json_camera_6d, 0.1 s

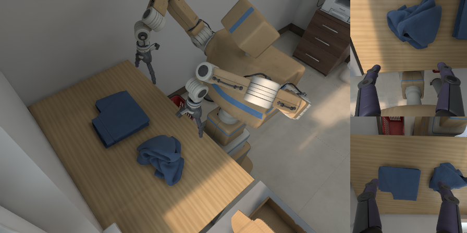R -146 -214 1207, -4 60 80, 63 64 -44, 126, tips 0 -74 146, 0 74 147. L 67 35 1105, -6 60 80, -63 -64 44, 126, tips 0 73 146, 0 -72 147. Base. Camera 1157, 4 -60 -80
{"right": {"position": [-0.146, -0.214, 1.207], "rotation": [0.778, -0.484, 0.400, 0.626, 0.641, -0.444], "gripper": 0.126, "thumb": [0.000, -0.074, 0.146], "index": [0.000, 0.074, 0.147]}, "left": {"position": [0.067, 0.035, 1.105], "rotation": [-0.777, 0.472, -0.416, -0.626, -0.644, 0.440], "gripper": 0.126, "thumb": [0.000, 0.073, 0.146], "index": [0.000, -0.072, 0.147]}, "base": [0.000, 0.000, 0.000]}

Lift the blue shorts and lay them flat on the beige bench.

{"right": {"position": [-0.147, -0.213, 1.207], "rotation": [0.779, -0.484, 0.400, 0.626, 0.641, -0.444], "gripper": 0.126, "thumb": [0.000, -0.074, 0.146], "index": [0.000, 0.074, 0.147]}, "left": {"position": [0.049, 0.064, 1.101], "rotation": [-0.771, 0.430, -0.470, -0.624, -0.657, 0.422], "gripper": 0.110, "thumb": [0.000, 0.068, 0.146], "index": [0.000, -0.068, 0.147]}, "base": [0.000, 0.000, 0.000]}
